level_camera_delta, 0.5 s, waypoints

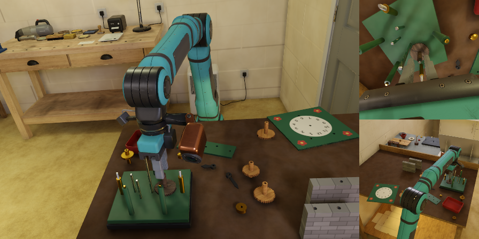R -91 458 537, 0 100 0, 24 0 97, 24. Base. Camera 1453, -5 51 86, 99 10 0

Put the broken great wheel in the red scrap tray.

R500512500 B500500500
